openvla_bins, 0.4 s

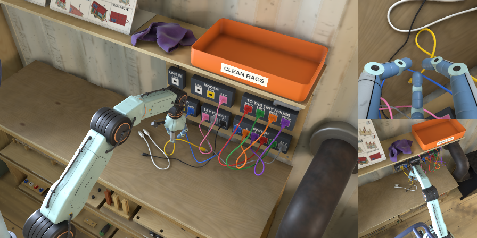R -17 81 1595, -1 67 74, 23 -72 65, 18, tips 0 -19 145, 14 8 144, -14 8 144. Base. Camera 1298, 0 -72 -70

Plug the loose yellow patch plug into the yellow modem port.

137 123 137 139 155 144 49 128 128 128 128 128 128 128 128 128 128 128 128
